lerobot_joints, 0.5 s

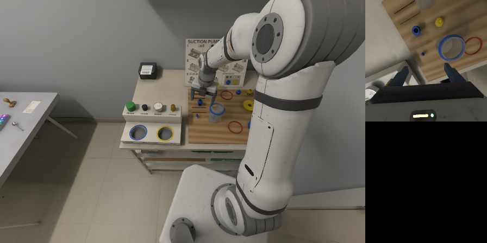R joints -30 23 111 0 46 31, 474 244 169, -1 0 -100, -2 -100 0, 94. Torso joints 530. Base. Head 20 57. Camera -11 174 717, 51 19 -84, 35 -94 0
{"j1.pos": -30.3, "j2.pos": 23.0, "j3.pos": 111.3, "j4.pos": 0.4, "j5.pos": 46.0, "j6.pos": 31.4, "grip.pos": 85, "t1.pos": 530.0, "forward.pos": 0.0, "left.pos": 0.0, "turn_left.pos": 0.0, "pan.pos": 20.2, "tilt.pos": 57.4}

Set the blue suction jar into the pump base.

{"j1.pos": -20.1, "j2.pos": 23.9, "j3.pos": 113.1, "j4.pos": 0.0, "j5.pos": 43.5, "j6.pos": 6.2, "grip.pos": 85, "t1.pos": 530.0, "forward.pos": 0.0, "left.pos": 0.0, "turn_left.pos": 0.0, "pan.pos": 20.2, "tilt.pos": 57.4}
